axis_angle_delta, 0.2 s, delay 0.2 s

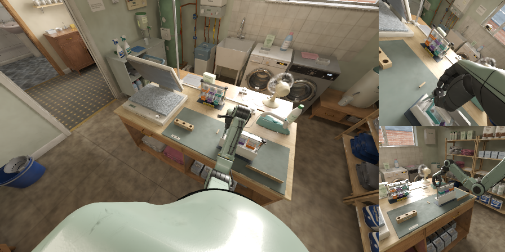R 723 125 254, -1 0 -100, 95 32 -1, 26, tips 20 33 148, 30 78 150, 8 77 150, -13 48 79. Base. Camera 95 40 944, 54 33 -78, 53 -85 0

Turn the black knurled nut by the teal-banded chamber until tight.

position: 0.0 0.0 0.0; rotation: 0.00 -0.01 -1.00 26.0; gripper: 0.8; thumb: 0.1 1.1 -0.2; index: 0.0 -0.7 -0.2; middle: 0.0 -0.7 -0.2; ring: 0.0 0.0 -0.1
base: 0.0 0.0 0.0
